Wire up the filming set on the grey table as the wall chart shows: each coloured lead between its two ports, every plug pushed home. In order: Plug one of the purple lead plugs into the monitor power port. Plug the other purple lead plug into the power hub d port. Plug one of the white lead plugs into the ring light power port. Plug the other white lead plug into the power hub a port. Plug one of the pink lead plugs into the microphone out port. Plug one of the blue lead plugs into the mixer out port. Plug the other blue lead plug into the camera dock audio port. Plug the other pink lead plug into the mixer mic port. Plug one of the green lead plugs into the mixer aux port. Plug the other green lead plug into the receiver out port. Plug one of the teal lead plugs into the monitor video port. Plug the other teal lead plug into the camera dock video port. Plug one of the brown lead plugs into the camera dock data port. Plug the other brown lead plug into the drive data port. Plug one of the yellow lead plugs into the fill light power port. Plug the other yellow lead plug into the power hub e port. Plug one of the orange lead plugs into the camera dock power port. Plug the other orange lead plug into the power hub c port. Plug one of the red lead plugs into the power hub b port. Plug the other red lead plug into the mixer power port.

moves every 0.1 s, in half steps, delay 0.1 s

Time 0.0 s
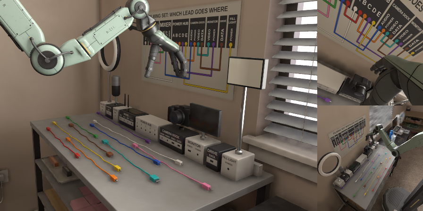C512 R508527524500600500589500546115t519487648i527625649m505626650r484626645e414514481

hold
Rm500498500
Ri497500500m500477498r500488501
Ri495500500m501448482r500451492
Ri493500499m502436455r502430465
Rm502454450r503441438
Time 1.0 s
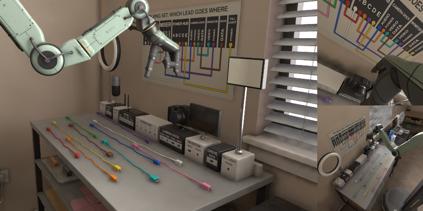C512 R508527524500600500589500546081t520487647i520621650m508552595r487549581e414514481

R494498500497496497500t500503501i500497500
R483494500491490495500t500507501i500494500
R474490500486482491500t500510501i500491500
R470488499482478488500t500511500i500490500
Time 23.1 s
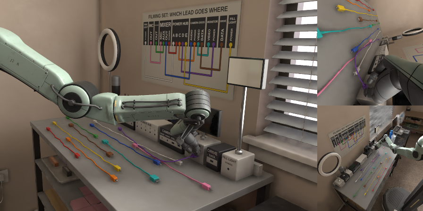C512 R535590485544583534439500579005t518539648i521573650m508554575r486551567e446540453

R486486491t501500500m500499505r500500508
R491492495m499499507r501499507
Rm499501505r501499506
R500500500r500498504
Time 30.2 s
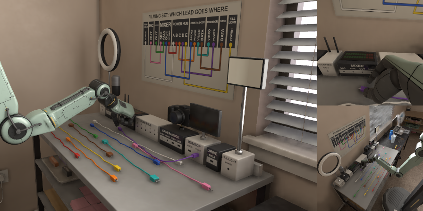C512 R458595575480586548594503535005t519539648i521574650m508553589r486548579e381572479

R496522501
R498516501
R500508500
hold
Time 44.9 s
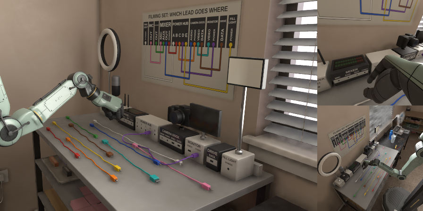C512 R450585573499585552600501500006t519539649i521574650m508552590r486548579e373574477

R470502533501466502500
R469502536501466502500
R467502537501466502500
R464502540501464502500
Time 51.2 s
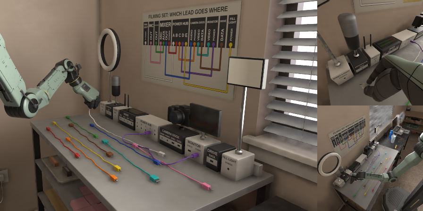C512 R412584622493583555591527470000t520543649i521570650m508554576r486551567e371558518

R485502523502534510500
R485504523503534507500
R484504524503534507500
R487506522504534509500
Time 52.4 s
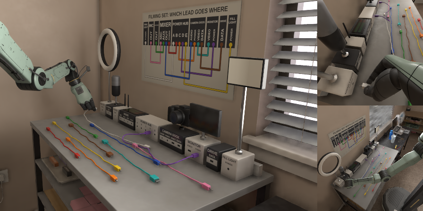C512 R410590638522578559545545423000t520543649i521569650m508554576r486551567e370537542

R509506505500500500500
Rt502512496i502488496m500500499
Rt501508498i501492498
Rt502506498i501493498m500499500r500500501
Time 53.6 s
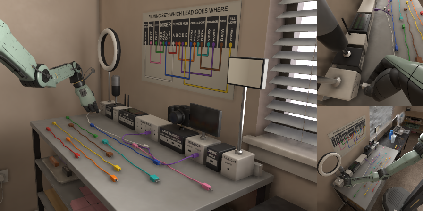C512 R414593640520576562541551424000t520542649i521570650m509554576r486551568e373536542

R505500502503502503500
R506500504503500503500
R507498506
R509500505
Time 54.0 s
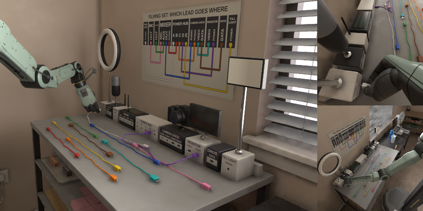C512 R415593641519574564539554425000t520542649i521570650m509554576r486551568e374536542

R509500505
Rt502509497i502491497r500500499
Rt502511497i501489497m500500499
Rt502512496i502488496
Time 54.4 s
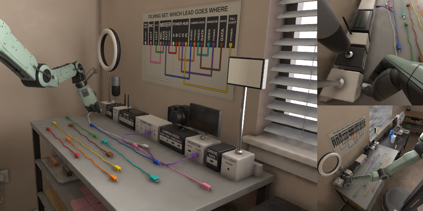C512 R416593642519575564539554425000t519543649i521570650m509554576r486551568e375535543

Rt502513496i502486495
Rt503511497i502488496
Rt503513496i502486495
R503500503500502500500t504521493i504479492m500500501r500500501
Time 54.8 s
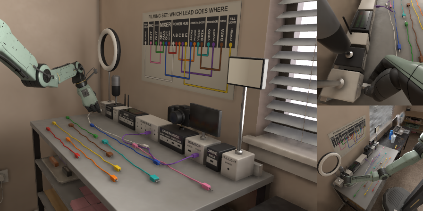C512 R416593642519575564539554425000t519543649i521569650m509554576r486551567e375535543

R504500505502506499500t505528489i505472488
R506498509502508499500
R506500510501510497500i504471487
R506500510503510497500m500500499r500500499
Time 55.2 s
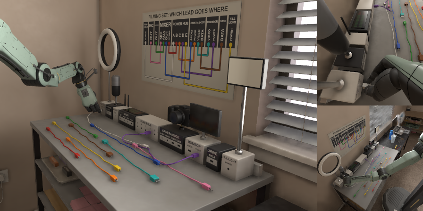C512 R416593642522574563536554424000t518545648i523570650m509554576r486551568e375532545

R507498512503512497500
R510498513503512497500t508526489
R510498513503508497500
R510498513504506499500
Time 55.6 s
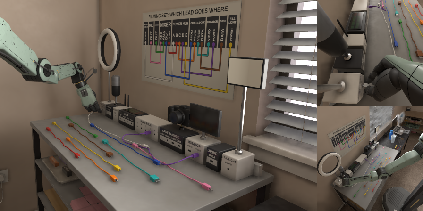C512 R417593643528573562531554422000t516546647i524570650m509554576r486551567e374529547

R509500512t511524491
hold
hold
Rt517524491
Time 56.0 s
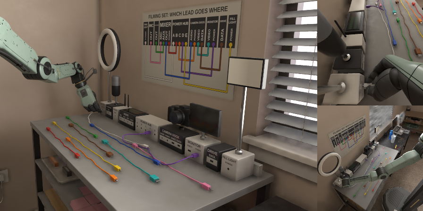C512 R417593643530573562529555421000t516547647i524570651m509554576r486551567e374528548

hold
hold
Rt514525490
hold
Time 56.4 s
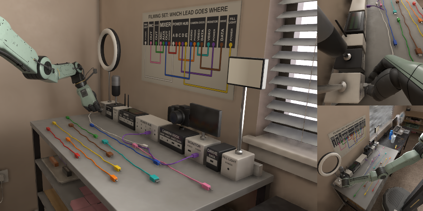C512 R417593644530572562529555422000t519545648i524570651m509554576r486551567e374527548

hold
hold
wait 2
R508500503498494501500t500503500i498496499m499498513r501497512
R506500500498490501500t501507498i499491497m499498511r501497509
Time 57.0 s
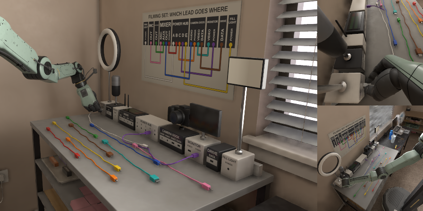C512 R417593644530572562529555422000t519545648i524570651m509554576r486551567e374527548

R503500497498488501500t502511497i500487496m500500504r500499503
R498502494498486501500m500500496
Rt503513496
Rt502512496i501489496m500500496r500501497
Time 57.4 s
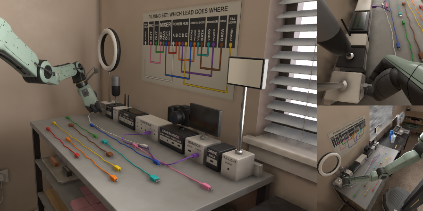C512 R417593643524574563536554424000t518543649i522570651m508553583r487549573e375532545

Rt502513496m500500496r500501497
Rr500501497
Rt502510497i502491497m500500498
R499500498t501503499i501497499m500500501r500500501
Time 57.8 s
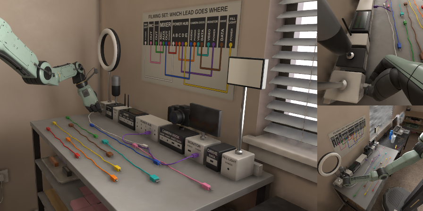C512 R417593643523573564536554424000t518543649i521570650m508552578r486550569e375532545

Rt500499500i499500500m500500502
R499496498i499501500
R497494499t500499500
R497492497t500499500i500501500
R494490496t500497500i500502500
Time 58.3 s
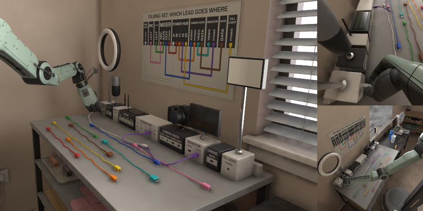C512 R417592643523574563536554424002t518541649i521572651m508552580r486550571e375533544

R491486495t500496500i500503499
R488484492t500497500
R487484488
R490486487498498501500t501500500m500500503r500499504
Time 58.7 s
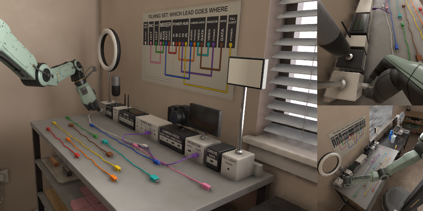C512 R415589641523574564536554424007t518538649i521574650m508552580r486550571e374535543

R505490474497492503500i500499501r500499506
R522494459495486504500r500499506
R534494446491480504500i500499500m500500503r500499505
R538494438489474504500
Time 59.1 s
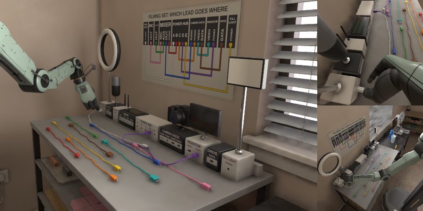C512 R417587634516576563541553426007t519538649i521575651m508552583r486549577e376543535

R539494435487470505500m500500503
R540496437487468505500m500500503
R539496441484468504500
R536496445484468504500m500500503
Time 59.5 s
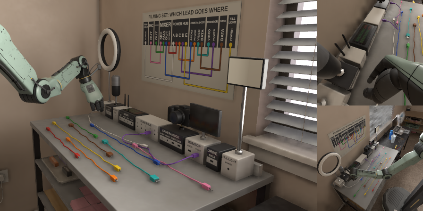C512 R424586619499582557556547432006t519538649i521574650m508552587r486548579e381551526

R534496450484468504500
R533496453484468502500
R533496453484468502500m500501501
R532496455483468500500
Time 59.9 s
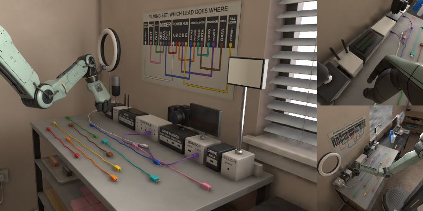C512 R430585609485588546569542441006t519538649i521574650m508552589r486548579e385552522

R531496458483468500500
R529498460485468500500
R531498458484470498500
R529498458483470496500
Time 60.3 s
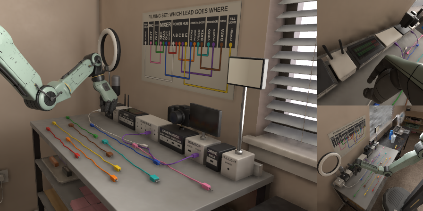C512 R437585598475592530582536456007t519538649i521574650m508553590r486548579e389554519

R528498461483468496500
R528498461483468496500
R528498461483468496500
R528500461483470494500
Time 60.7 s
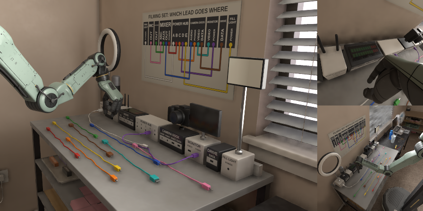C512 R443584588473596511592529473007t519538649i521574650m508553590r486548579e391555517

R528500461483470494500
R528498461484468493500
R526500462484468491500
R527502459483470490500
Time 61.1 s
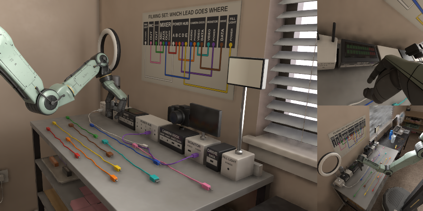C512 R449584579476597493597523493007t519538649i521574650m508553590r486548579e393556513

R527500459485470489500
R527500459487470488500
R528502457487470488500
R527502455487470488500
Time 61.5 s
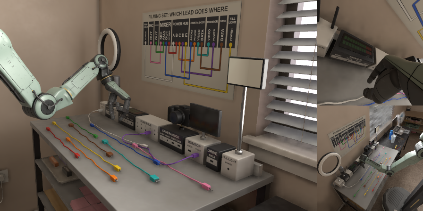C512 R457584568490596475598515517007t519538649i521574650m508553590r486548579e391561506

R529502454486470486500
R531504453488468485500
R532504451490470485500
R533504448489470483500
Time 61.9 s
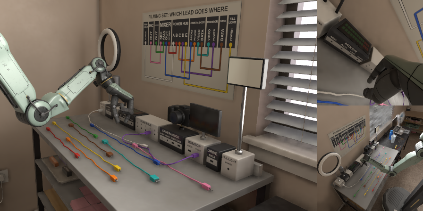C512 R463585558504594466593509536007t519538649i521574650m508553590r486548579e389564500

R535506443489470483500
R538506440491470482500
R545506435493470481500
R548508431493472481500
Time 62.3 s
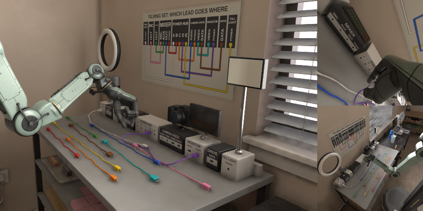C512 R472585545525589462583501556007t519538649i521574650m508553590r486548579e384569488

R547508430495474483500
R545508435497478486500
R540506448498488490500
R530504462
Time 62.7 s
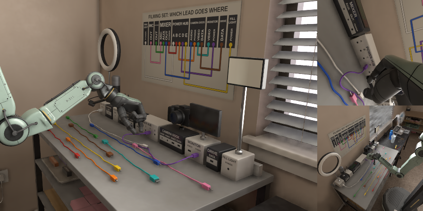C512 R483587530543583465569495572007t519538649i521574650m508553590r486548579e379573476

R515502479499498498500
hold
hold
hold
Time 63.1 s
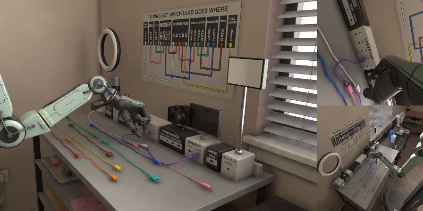C512 R487587525546582466567493574007t519538649i521574650m508553590r486548579e379573474

R504514499500502500500
R507528497
R509534494
R507532495
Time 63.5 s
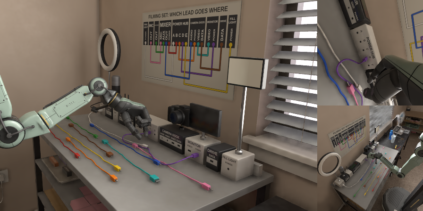C512 R488590525545582465568493573007t519538649i521574650m508553590r486548579e379573474

R502528499
R500524500
R499520498
R500514500
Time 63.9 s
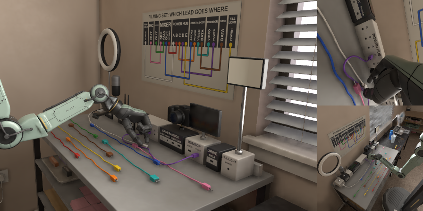C512 R489597524545582465568493573007t519538649i521574650m508553590r486548579e377574473

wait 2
Rt501501500
hold
Rt501503500i500498500
Rt501506500i500495500
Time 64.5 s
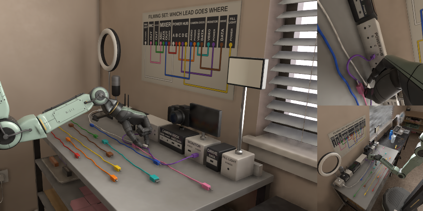C512 R489598524545582465568493573007t518538649i521574650m508553590r486548579e377574472

Rt501506500
Rt501506500i501495500
Rt501504499
Rt502510497i502490497m500500498r500500498
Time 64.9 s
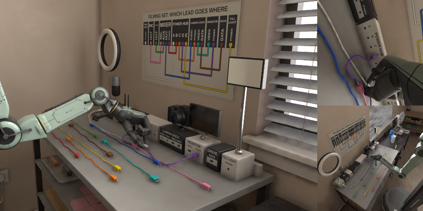C512 R489598524545582465568493573001t518542649i521571651m508553590r486548579e377574472

Rt502516495i502484495m500499496r500500496
Rt502513496i502488496
Rt501509498i501492498m500500496r500500496
R500500500500502500500m500500496r500500497
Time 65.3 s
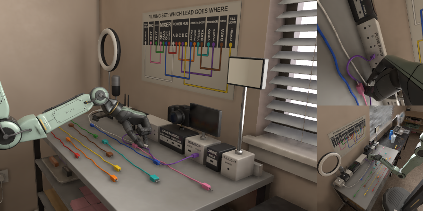C512 R489598524545582466568493573000t518543649i522570651m508552586r486548576e377574472

Rm500500496r500500497
Ri501491497m500500496r500501497
hold
Rm500501497r500501498
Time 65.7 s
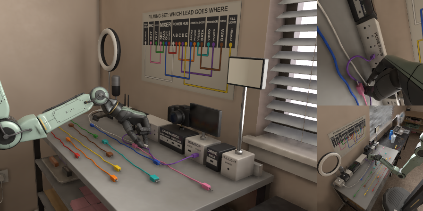C512 R489598524545582465569493573000t518543649i521570651m508552581r486549571e377574472

R500486500
R498470501500498500500m500501498r500502498
R491454510500490500500
R482448520500482500500
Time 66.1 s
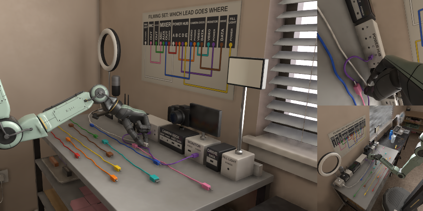C512 R489595524545582466568493573000t518543649i521570651m508553579r486550570e377574473

R475452525502474499500t502510497i502490497
R469464525503468501500t502512497i502489497m500500499
R465476525501464502500t502513496i502488496r500500499
R460486524500462500500t502514496i502486496m500500498
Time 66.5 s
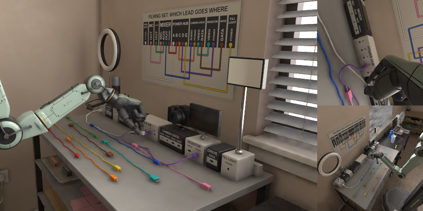C512 R483585531552582477550492586000t518543649i522570651m508554578r486551569e376574472

R458492525502464499500t502515495i502484495
R458498525503464501500t503517494i503483494
R456502526501464502500
R455500528501464502500
